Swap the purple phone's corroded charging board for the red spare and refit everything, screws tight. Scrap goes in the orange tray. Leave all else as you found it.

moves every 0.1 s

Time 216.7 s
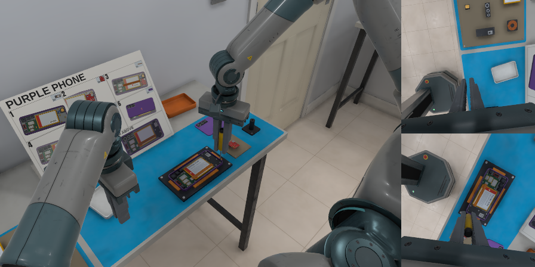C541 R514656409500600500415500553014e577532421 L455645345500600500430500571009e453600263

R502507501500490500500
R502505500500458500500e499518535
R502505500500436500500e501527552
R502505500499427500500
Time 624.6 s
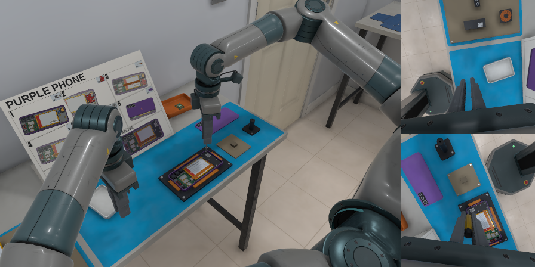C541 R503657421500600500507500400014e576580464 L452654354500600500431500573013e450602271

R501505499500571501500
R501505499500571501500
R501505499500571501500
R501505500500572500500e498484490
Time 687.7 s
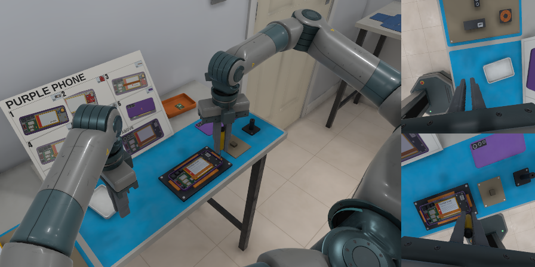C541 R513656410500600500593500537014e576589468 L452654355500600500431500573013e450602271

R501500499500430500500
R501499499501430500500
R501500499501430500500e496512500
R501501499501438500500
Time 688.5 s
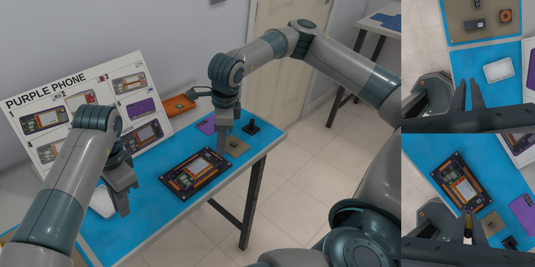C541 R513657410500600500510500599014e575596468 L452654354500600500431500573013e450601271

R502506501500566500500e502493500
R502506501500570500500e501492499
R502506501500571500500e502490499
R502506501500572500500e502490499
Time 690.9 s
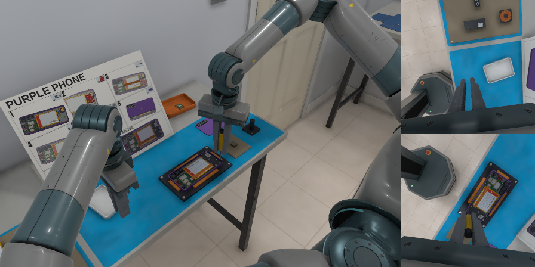C541 R513657409500600500412500547014e579560456 L452654354500600500431500573013e450602271

hold
R501505501500506500500
hold
hold
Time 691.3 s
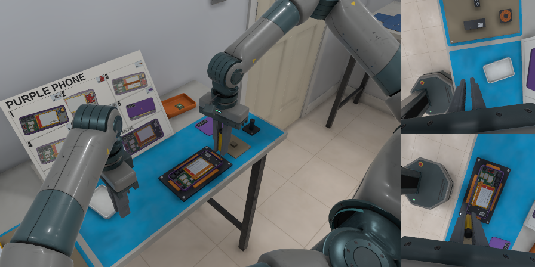C541 R513657409500600500420500560014e579559455 L452654354500600500431500573013e450602271

R501501500500500500500
R502497500500495500500
R502496500500474500500
R502496500500451501500
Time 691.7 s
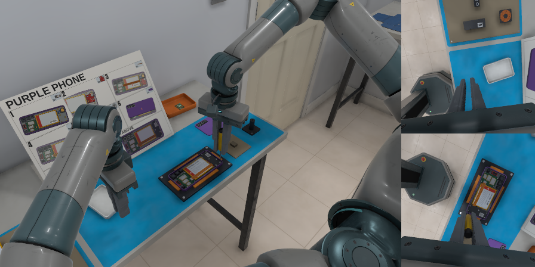C541 R513657409500600500411500545014e579560455 L451654355500600500431500573013e450602271

R502497500500435500500
R502499500500429500500
R502499500500427500500e497524513
R502500500500426500500
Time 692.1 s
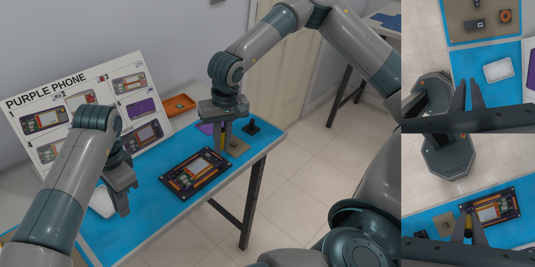C541 R514656410500600500407500462014e578568460 L452654355500600500431500573013e450602271

R502500501500426500500
R502500500500427500500
R501499501500428500500e498521508
R501499501500429500500
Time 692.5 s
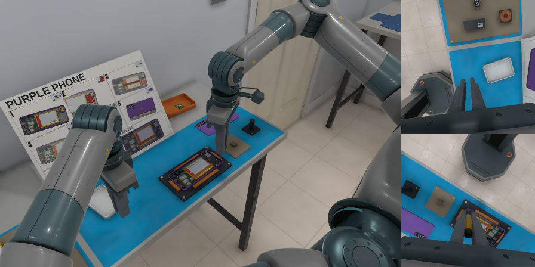C541 R514656410500600500471500404014e578575464 L452654355500600500431500573013e450602271

R501500501500430500500
R502500500500430500500
R501500500499430500500e498518506
R501499500500430500500
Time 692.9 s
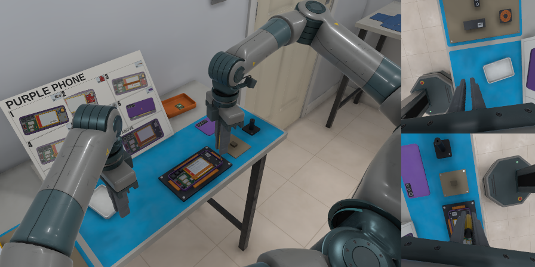C541 R514657410500600500552500415014e577582466 L452654355500600500431500573013e450602271

R501499501500430500500
R501500500500430500500
R501500500500430500500
R501500500500430500500e496514501
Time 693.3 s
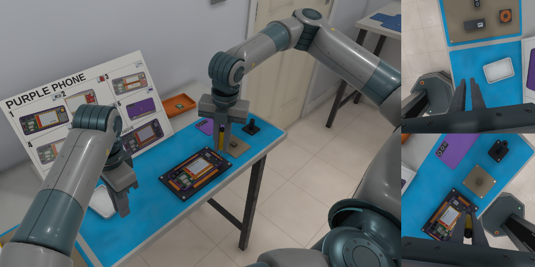C541 R514657410500600500599500483014e576588468 L452654355500600500431500573013e450602271

R501499500500430500500
R501499499500430500500
R501499499500430500500
R501499500501430500500
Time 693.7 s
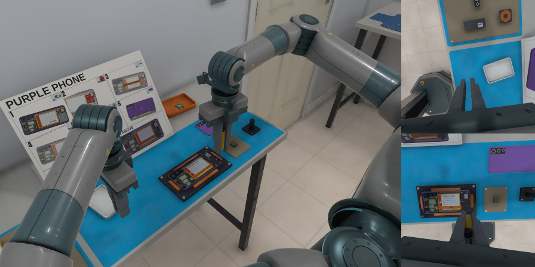C541 R513657410500600500578500563014e576592468 L452654354500600500431500573013e450602271

R501500500501430500500
R501499499500430500500e497511500
R501501499500437500500
R501504500500458500500
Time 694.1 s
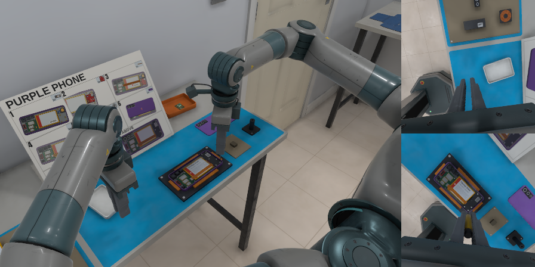C541 R513657410500600500509500600014e575596468 L452654354500600500431500573013e450602271

R501507500501486500500e500498500
R501506500500522500500e502483498
R502506501500549500500e504481499
R502506501500565500500e503486499
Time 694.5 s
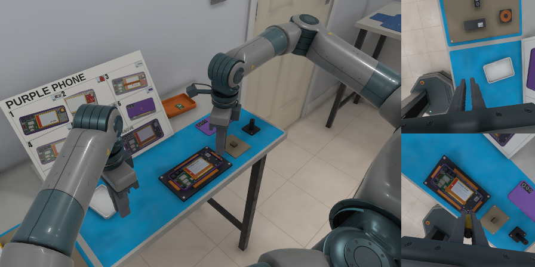C541 R513657410500600500535500594014e575592468 L452654354500600500431500573013e450601271

R502506501500570500500e502490499
R502506501500572500500e501490498
R502506501500572500500e501491498
R502506501500572500500e502489498
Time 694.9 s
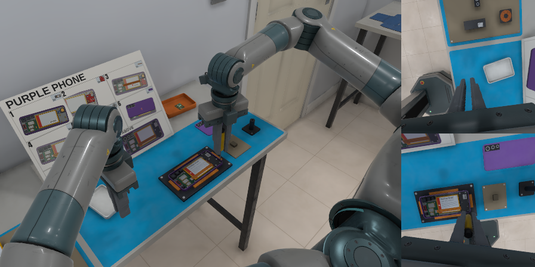C541 R513657410500600500593500536014e576587467 L452654354500600500431500573013e450602271

R502506500500571500500
R502506500500572500500
R502506500500572500500
R502505500500572501500e502488497
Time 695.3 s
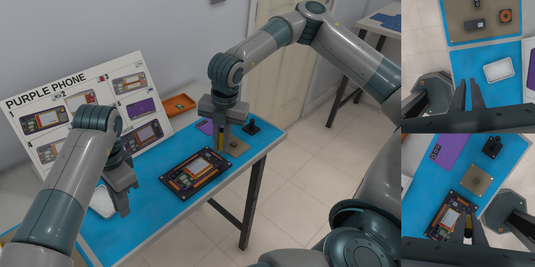C541 R514657410500600500588500453014e577582466 L452654354500600500431500573013e450602271

R502505500500571501500e502486496
R502505500500571500500e501484494
R502505500500572500500e500484493
R502505500500572500500e500483492
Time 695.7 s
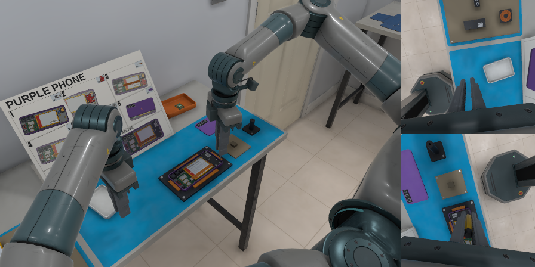C541 R514657410500600500523500403014e578576464 L452654354500600500431500573013e450602271

R502505500501572500500e500483492
R501505500500572500500e499483490
R501505500500573500500e499482489
R501505500500574500500e499480488
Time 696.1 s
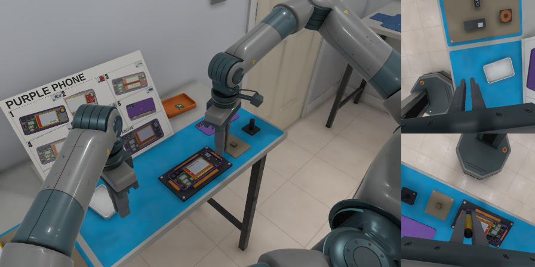C541 R514657410500600500441500419014e578569461 L452654354500600500431500573013e450602271

R501505500501575500500e498479486
R501505500501576500500e498478484
R501505500500576500500e498477482
R501505500500575500500
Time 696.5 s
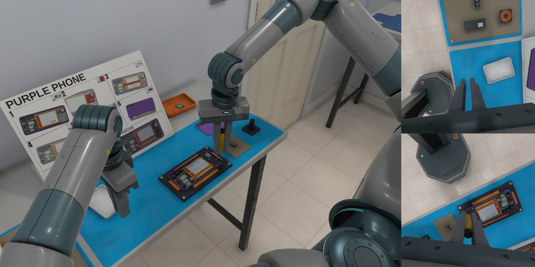C541 R513657409500600500400500496014e579560456 L452654354500600500431500573013e450602271

R501505500500575500500
R501505500500564500500
R501505500500541500500
hold
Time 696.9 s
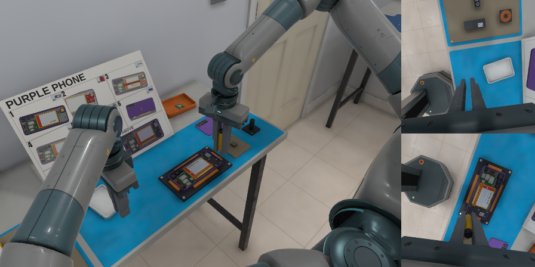C541 R513657409500600500419500558014e579552449 L452654354500600500431500573013e450602271

R502505500500506500500
hold
hold
hold
R502501500500500500500
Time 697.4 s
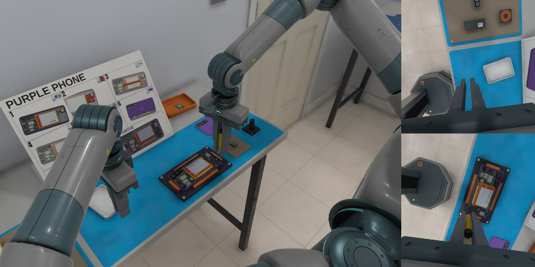C541 R513657409500600500420499560014e579552449 L452654354500600500431500573013e450602271

R502497500500495500500
R502496500500474500500
R502496500500451500500
R502497500500435500500
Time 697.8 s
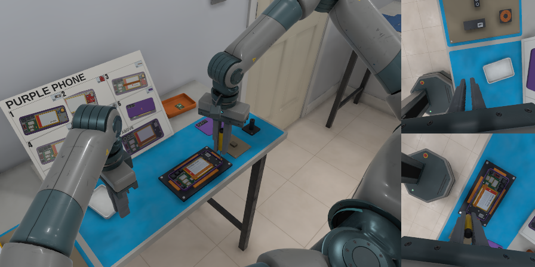C541 R513657409500600500407500537014e579554451 L452654354500600500431500573013e450602271

R502499501500429500500
R502500500500427500500
R502500500500426500500
R502500500500426500500e497526514
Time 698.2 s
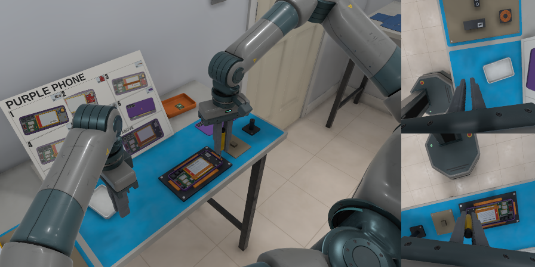C541 R514657409500600500412500452014e579564458 L452654355500600500431500573013e450601271

R501499501500427500500
R501499501500427500500
R501499501500427500500
R502500500500427500500e497523509
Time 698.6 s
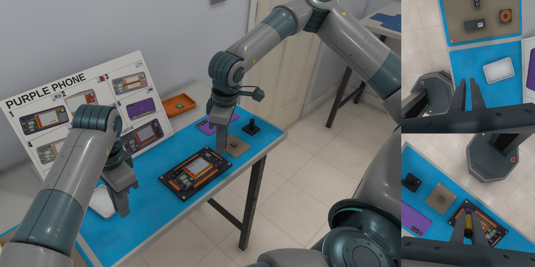C541 R514656410500600500482500402014e578572463 L452654354500600500431500573013e450602271

R502500500500429500500
R501500500500430500500
R501499501500430500500
R501499501500430500500e496517504
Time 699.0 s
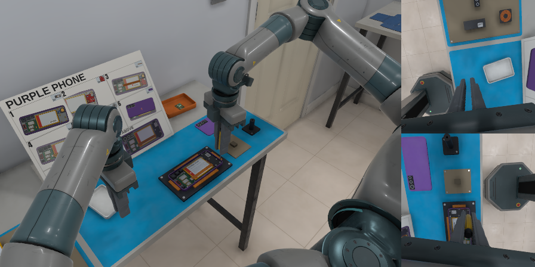C541 R514657410500600500563500422014e578579465 L452654354500600500431500573013e450602271

R501500501500430500500
R501500500500430500500
R501500499500430500500
R501499499500430500500
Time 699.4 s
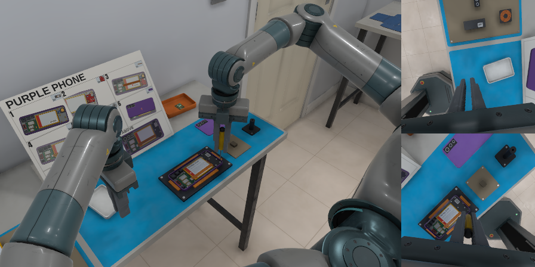C541 R514657410500600500600500496014e577585467 L452654355500600500431500573013e450602271

R501499500500430500500e495516501
R501500500500430500500
R501499500501430500500
R501500499501430500500e496512500
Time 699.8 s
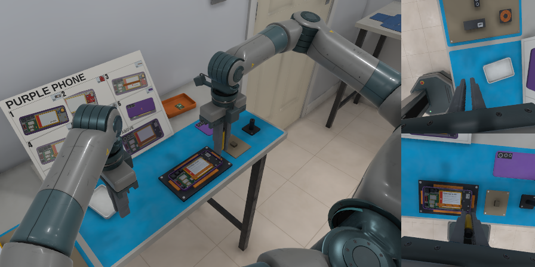C541 R513657410500600500569500572014e576591468 L452654355500600500431500573013e450602271

R501499499501429500500
R501501499500438500500
R501506500500460500500
R501509500
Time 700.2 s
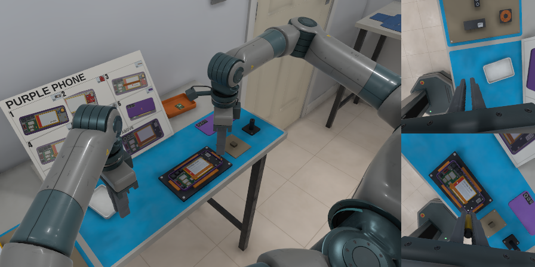C541 R513657410500600500503500600014e575595468 L452654354500600500431500573013e450602271

hold
hold
hold
hold
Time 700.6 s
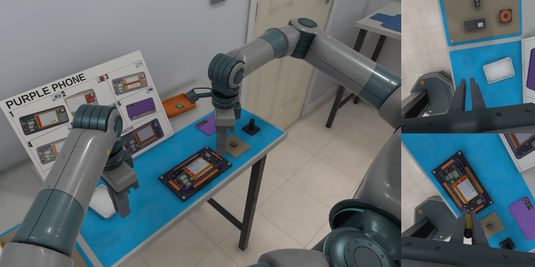C541 R513657410500600501498499600014e575595468 L452654354500600500431500573013e450602271

hold
R502507501500523500500
R502507501500546500500e502497501
R502507501499564500500e502493500
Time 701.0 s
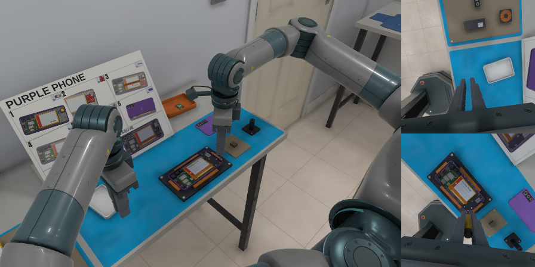C541 R513657410500600501520499598014e575594468 L452654354500600500431500573013e450602271

R502507501499569500500
R502507501500570500500
R502507500500567500500
R501499500500491500500
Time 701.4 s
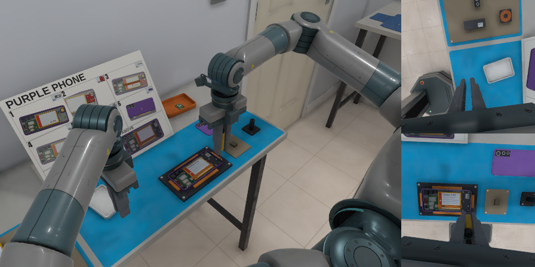C541 R513657410500600500585500553014e576590468 L452654354500600500431500573013e450602271

hold
hold
hold
hold
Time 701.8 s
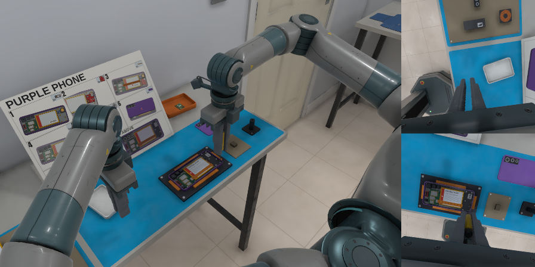C541 R513658410501600500568500574014e575592468 L452654355500600500431500573013e450602271

hold
R501502500
R501506500500504501500
R502506500500524501500e501497500
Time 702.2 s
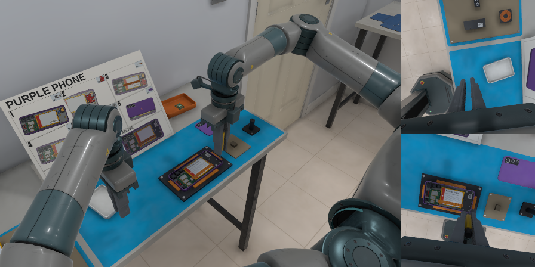C541 R513657410500600500568500573014e575592468 L452654354500600500431500573013e450601271

R502507500500547501500
R502507501500565500500
R502507501499571500500
R502507501499573500500e501491498
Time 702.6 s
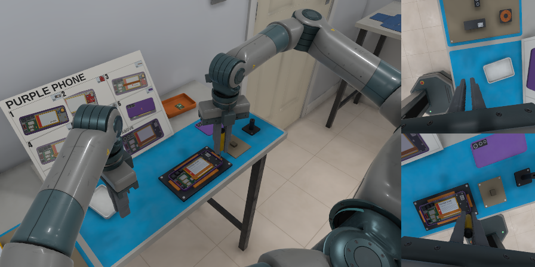C541 R513657410499600500598501517014e576588467 L452654354500600500431500573013e450602271

R502507500499573500500e501489497
R502507500499573500500e500488496
R502507500500569500500e499491496
R502507500500549500500e500494498
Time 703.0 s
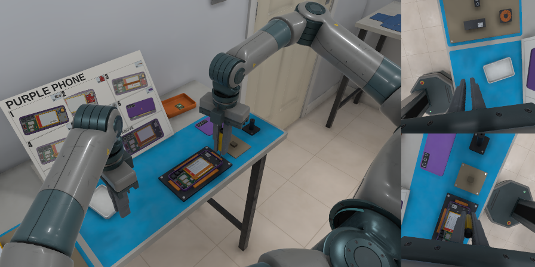C541 R514657410499600500577501437014e577583466 L452654354500600500431500573013e450601271

hold
hold
hold
hold
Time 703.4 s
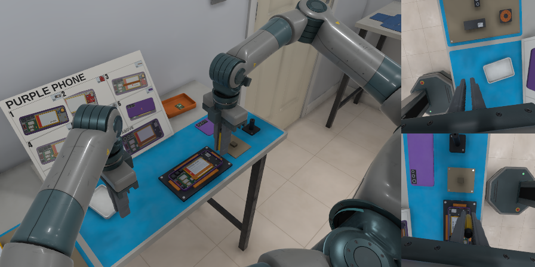C541 R514657410499600501562501421014e577581466 L452654354500600500431500573013e450602271

R502502500499499499500
R502499500499498499500
R502498500500496499500
R502498500500495500500
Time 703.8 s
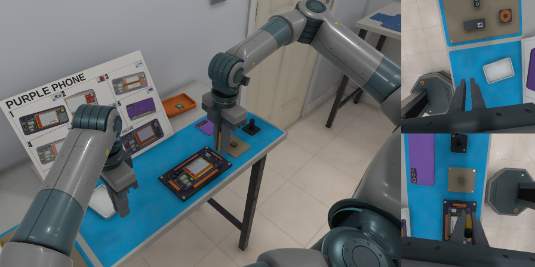C541 R514657410500600500564500423014e577581466 L452654355500600500431500573013e450602271

R502497500500494500500
R502497500500494500500
R501496500500496500500
R501495500500495500500
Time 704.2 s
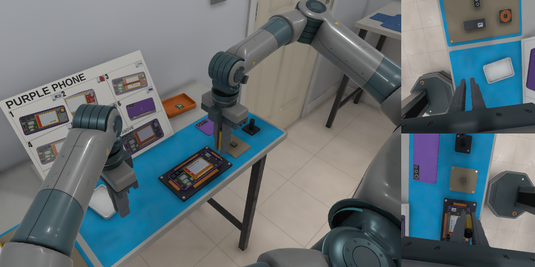C541 R514656410500600500569500428014e577581466 L452654355500600500431500573013e450601271

R499494501500482500500
R497494503500465500500
R493495505500450500500
R489496507500441501500
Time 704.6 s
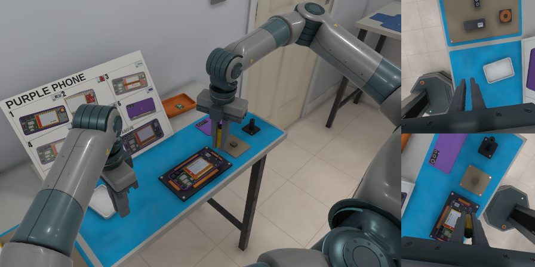C541 R512655411500600500593500463014e577583466 L452654354500600500431500573013e450601271

R486497508500437500500
R484498509501435500500
R483499510501436500500
R483500510501436501500
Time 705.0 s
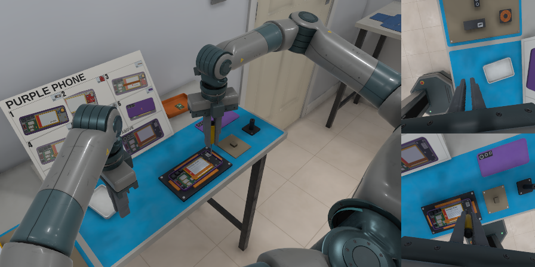C541 R506654414500600500592500539014e574589466 L452654354500600500431500573013e450601271

R484500509500436501500
R486500508500436501500
R488501507501435500500
R491502506501433500500
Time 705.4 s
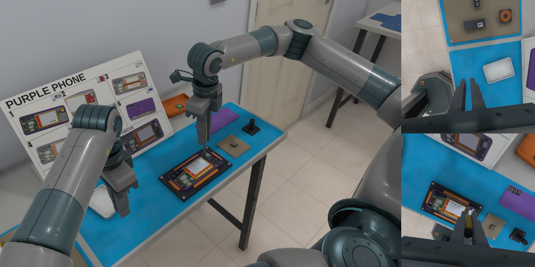C541 R500655417500600500538500593014e571595465 L452654355500600500431500573013e450601271

R494502503501444500500
R498501501500466500500
hold
R501500500500497501500
